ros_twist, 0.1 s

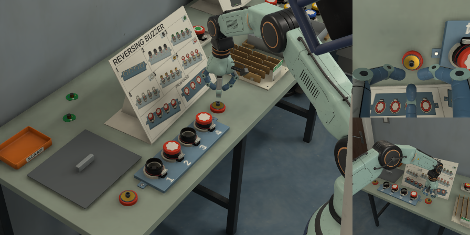R 561 -299 872, -1 -1 -100, 50 87 -1, 23, tips 0 -19 132, 17 10 132, -17 10 132. Base. Camera -231 1038 1996, 46 -63 -62, -81 -59 1

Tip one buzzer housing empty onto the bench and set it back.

twist: {linear: {x: 0.000, y: 0.000, z: 0.000}, angular: {x: 0.00, y: 0.00, z: 0.00}}
gripper: {position: 0.022}
thumb: {thumb_x: 0.000, thumb_y: -0.149, thumb_z: 0.050}
index: {index_x: -0.040, index_y: -0.026, index_z: 0.010}
middle: {middle_x: 0.041, middle_y: -0.025, middle_z: 0.010}
cmd_vel: {linear: {x: 0.000, y: 0.000}, angular: {z: 0.00}}
